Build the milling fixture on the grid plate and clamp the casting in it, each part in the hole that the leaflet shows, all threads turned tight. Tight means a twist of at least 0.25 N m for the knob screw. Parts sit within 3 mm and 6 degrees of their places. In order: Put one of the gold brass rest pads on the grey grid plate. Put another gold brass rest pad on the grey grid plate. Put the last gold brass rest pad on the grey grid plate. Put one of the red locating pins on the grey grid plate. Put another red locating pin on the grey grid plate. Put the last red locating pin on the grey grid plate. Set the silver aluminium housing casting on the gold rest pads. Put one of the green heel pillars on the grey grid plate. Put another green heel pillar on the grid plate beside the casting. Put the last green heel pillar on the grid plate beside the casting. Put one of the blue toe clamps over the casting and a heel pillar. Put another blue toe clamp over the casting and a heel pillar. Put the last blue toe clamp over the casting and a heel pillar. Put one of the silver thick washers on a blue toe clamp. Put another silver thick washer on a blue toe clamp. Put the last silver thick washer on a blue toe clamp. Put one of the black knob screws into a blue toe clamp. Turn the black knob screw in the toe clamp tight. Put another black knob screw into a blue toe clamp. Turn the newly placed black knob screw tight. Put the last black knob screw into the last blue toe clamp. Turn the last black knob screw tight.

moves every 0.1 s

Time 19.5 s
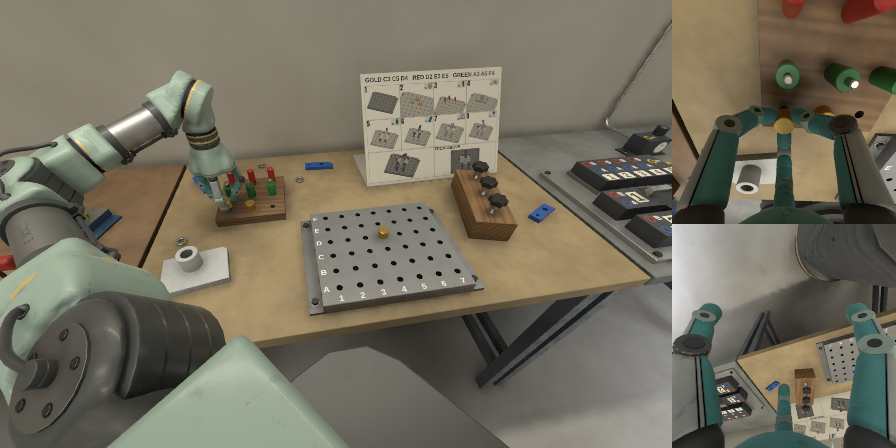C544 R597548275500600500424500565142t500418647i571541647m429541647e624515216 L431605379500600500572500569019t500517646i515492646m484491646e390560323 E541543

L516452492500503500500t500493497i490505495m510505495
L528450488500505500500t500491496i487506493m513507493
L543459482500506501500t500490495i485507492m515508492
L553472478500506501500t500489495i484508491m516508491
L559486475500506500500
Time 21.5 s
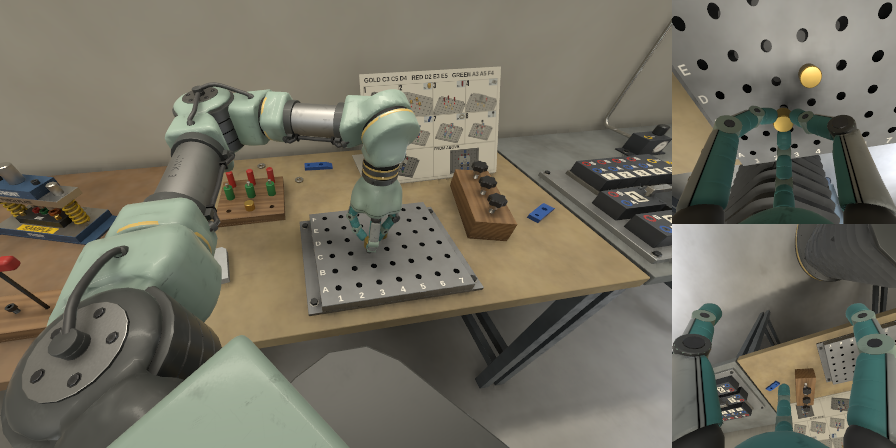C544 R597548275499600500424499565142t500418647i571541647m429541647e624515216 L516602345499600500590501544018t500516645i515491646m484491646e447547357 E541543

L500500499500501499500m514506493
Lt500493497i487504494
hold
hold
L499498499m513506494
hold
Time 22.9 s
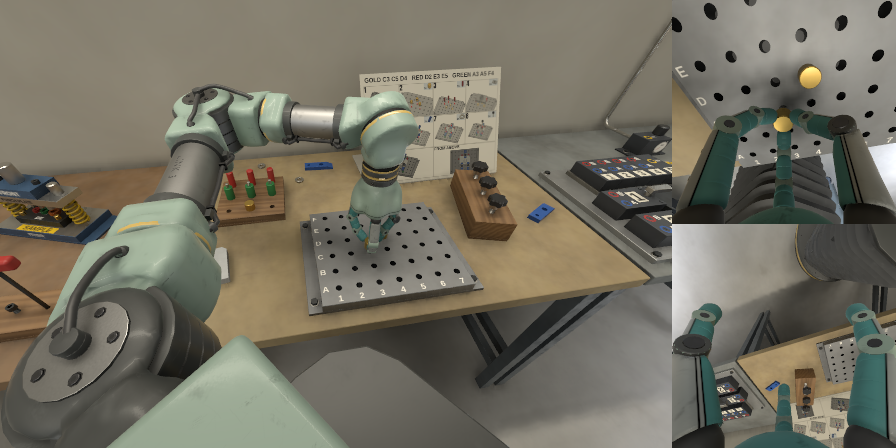C544 R597548275499600500424499565142t500418647i571541647m429541647e624515216 L517603346500600500590500543018t500516645i515491646m484491646e447547357 E541543

L499505499t500493497i486504494m516506493
L499506499
L499505499
L500505499
L500505499t500494497i488504494m513505493
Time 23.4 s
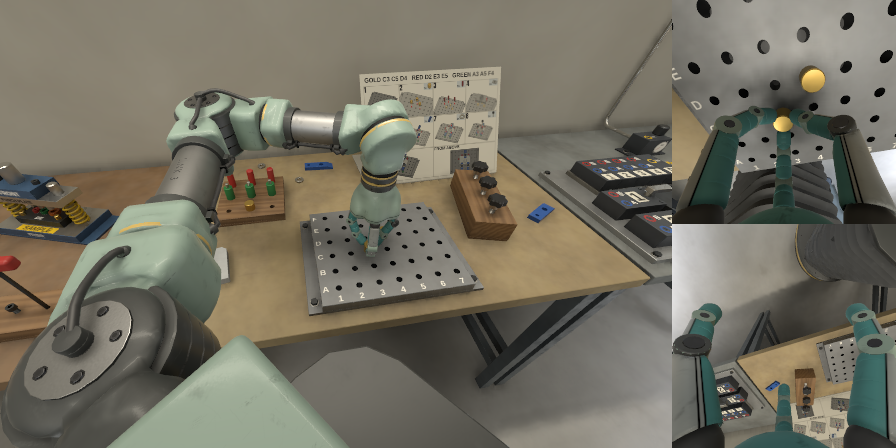C544 R597548275499600500424499565142t500418647i571541647m429541647e624515216 L516606346500600500590500543018t500516645i515491646m485491646e447549357 E541543

Lt500497499i494502498m506502497
Lt500501500i501500500m499500500
Lt500502500i501499500m499499500
Lt500503500i502498500m498499500
Lt500503500i502498500m498498500
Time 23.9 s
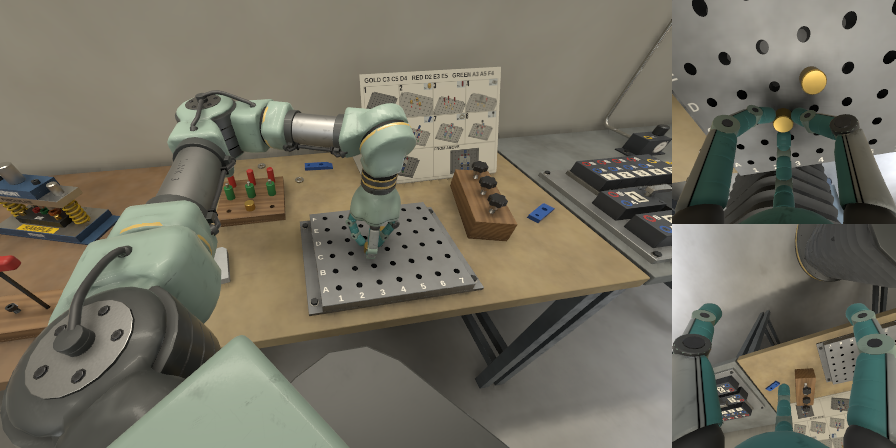C544 R597548275499600500424499565142t500418647i571541647m429541647e624515216 L517607346500600500590500543024t500519646i517490646m482490646e447550357 E541543

hold
Lt500502500i502499500m498499500
Lt500502500
L499494499t500502501
L499487499t500502501i501500500
L488481505500499500500
L473478513500498500500
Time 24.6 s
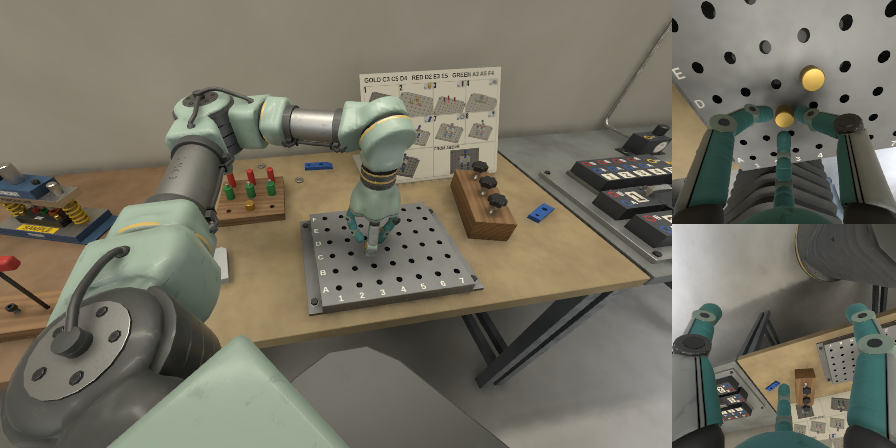C544 R597548275499600500424499565142t500418647i571541647m429541647e624515216 L515603346500600500590500543030t500523646i520488646m480488646e446548357 E541543

L457481520500497500500
L448486524500496500500
L444491526500496500500
L444493528500495500500
L444493528500495500500
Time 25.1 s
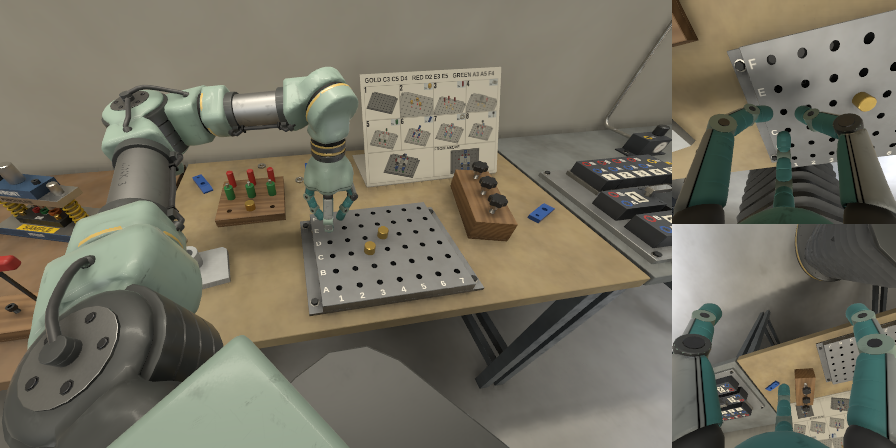C544 R597548275500600500424499565142t500418647i571541647m429541647e624515216 L493598357500600499587500549030t500523647i520488646m480488646e423547349 E541543

L444493527500495501500
L444494527500495501500
L444493527501495501500
L444493527501495500500
L444493527501495501500
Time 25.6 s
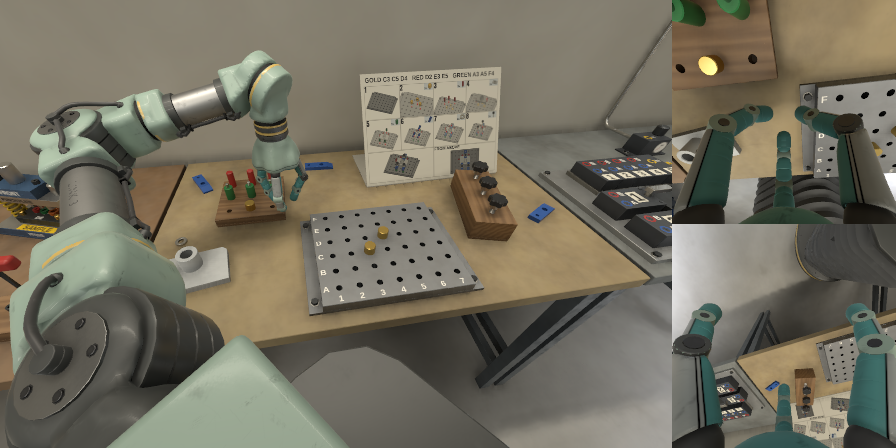C544 R597548275499600500424499565142t500418647i571541647m429541647e624516216 L466595371500600500583500556030t500523647i520488646m480488646e405550338 E541543

L446495526500495501500
L449497524500496501500
L460501519501497500500
L473504512501498500500
L487504506
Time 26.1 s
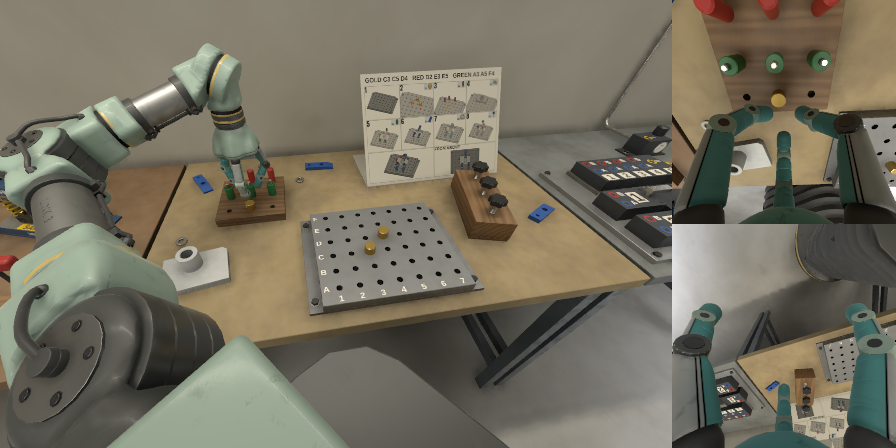C544 R597548275500600500424500565142t500418647i571541647m429541647e624516216 L445595381501600500579500561030t500523647i520488646m480488646e398554332 E541543

hold
hold
hold
hold
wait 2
L500505498
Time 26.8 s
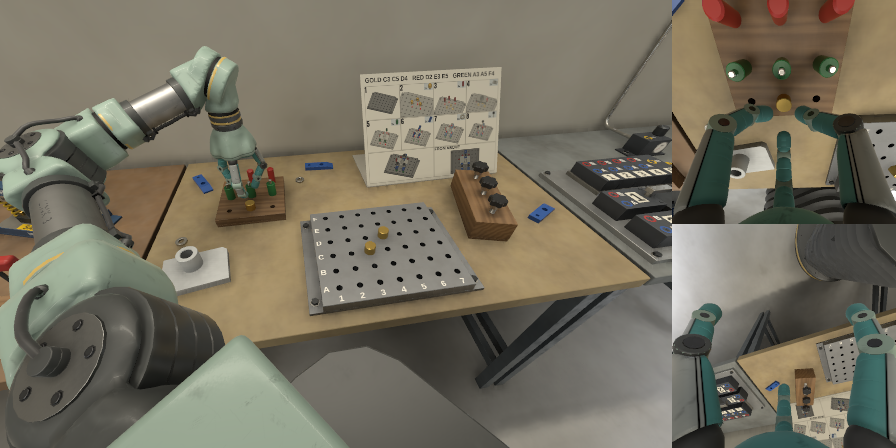C544 R597548275500600500424500565142t500418647i571541647m429541647e624516216 L444596382500600500579500561030t500523647i520488646m480488646e397554332 E541543

L500513498
L500523498
L500527498
L500525498
L500517499t500496500i497502500m503502500
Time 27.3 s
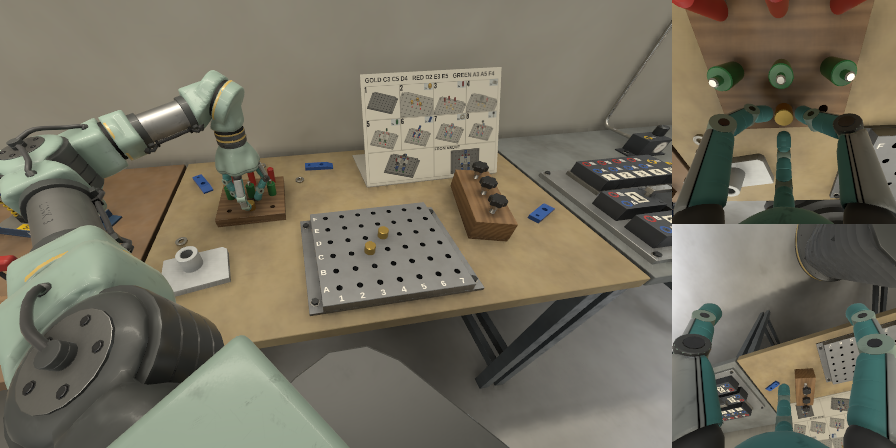C544 R597548275500600500424500565142t500418647i571541647m429541647e624516216 L444606381500600500579500561030t500523647i520488646m480488646e396555330 E541543

L500508499t500495500i496502500
L500503499t500495500i496502500m503502500
Lt500499500i499501500m501501500
Lt500495498i493504497m507504497
Lt500493496i490506495m509505495
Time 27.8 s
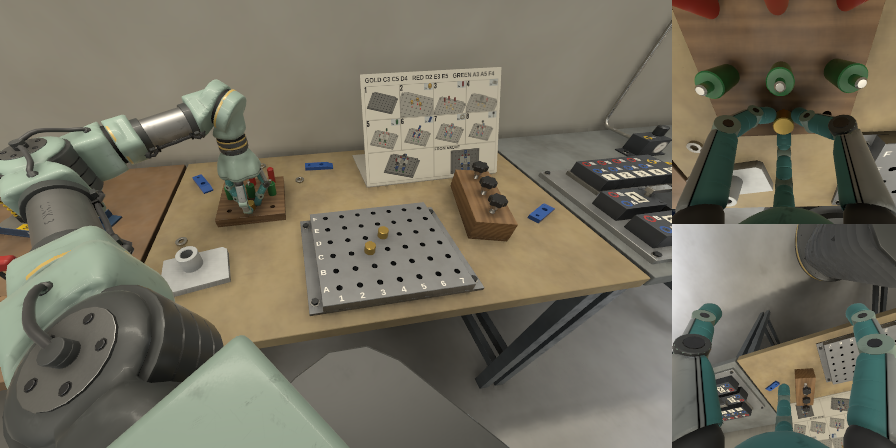C544 R597548275500600500424500565142t500418647i571541647m429541647e624516216 L444609382500600500579500561022t500518646i516490646m483490646e396556330 E541543

Lt500494497i492504496m507504496
Lt500494497i492505496m508504496
L500497498t500491496i489506494m511506495
L500493498i488507494
L501487498m512507495
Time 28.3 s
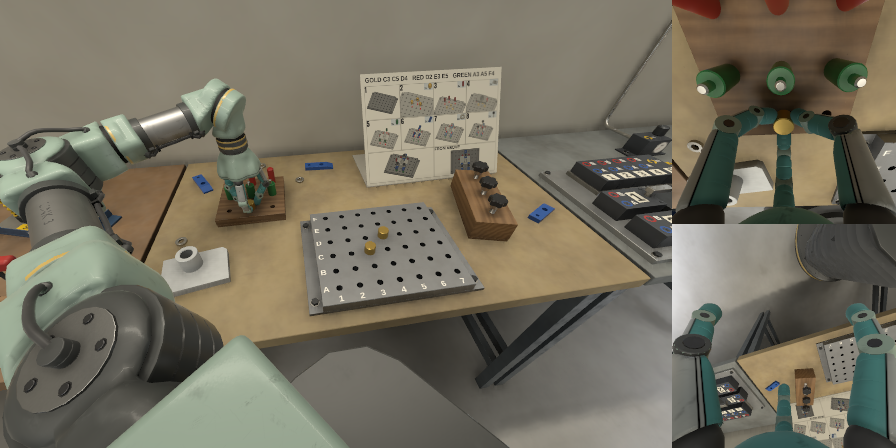C544 R597548275500600500424500565142t500418647i571541647m429541647e624516216 L444608381500600500579500561019t500517646i515491646m485491645e396556330 E541543

L502476498t500490496m512507494
L506468497i487507493
L519462492500498500500t500490495m513507493
L533462487500496500500t500489495i486508492m514508492
L546468482500495501500m513508492e524484519
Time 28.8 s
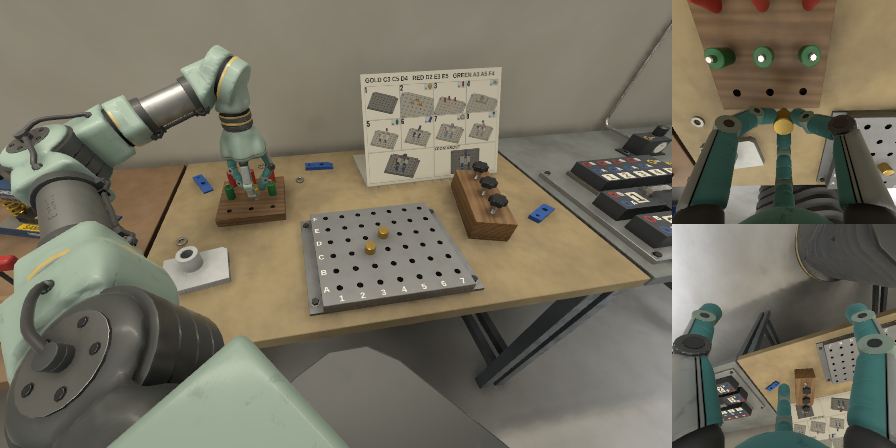C544 R597548275500600500424500565142t500418647i571541647m429541647e624516216 L452594379500600500577500564018t500517646i515491646m485491645e399553333 E541543

L552478480500495501500m513508493e527482521
L556487478500495500500t500490495i487507493m512508493
L557493478500494500500
L557497477500494500500
L557499478500494500500
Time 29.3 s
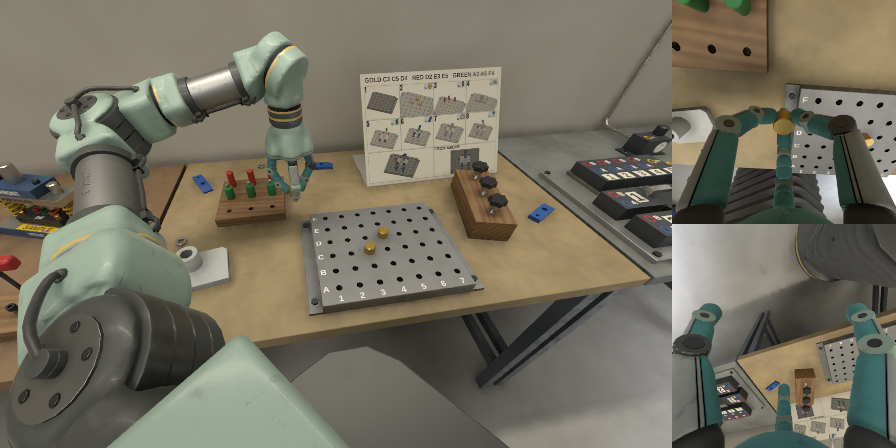C544 R597548275500600500424500565142t500418647i571541647m429541647e624515216 L478590369499600500571501570018t500517646i515491646m485491645e413546343 E541543

L557502478500495499500
L557503478500494499500
L557504477500494499500
L557504478500494499500
L557504478500495499500
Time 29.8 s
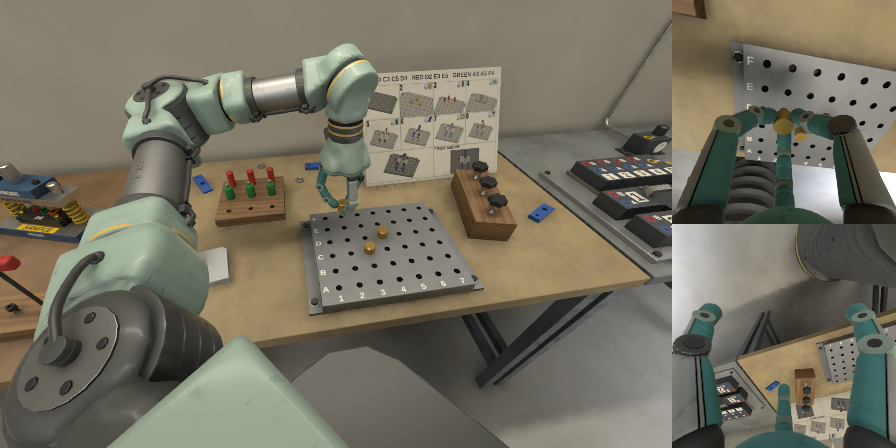C544 R597548275500600500424500565142t500418647i571541647m429541647e624515216 L505592360500600500565500576018t500517646i515491646m485491645e433544353 E541543

L557504478500494500500
L557505477500494500500
L556508478500494500500
L551513480500495499500
L543517483500496499500
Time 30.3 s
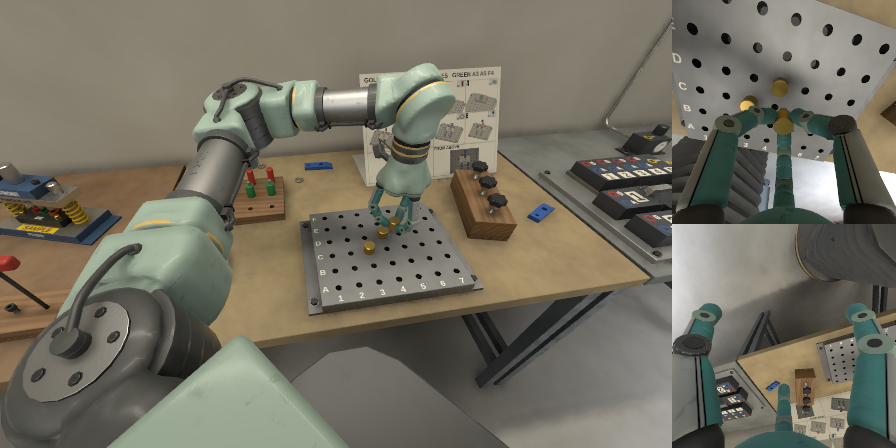C544 R597548275500600500424500565142t500418647i571541647m429541647e623515216 L531597351499600500557500582018t500517646i515491646m485491645e459546358 E541543

L528518489
L513516494
L503509498
L499503499
hold
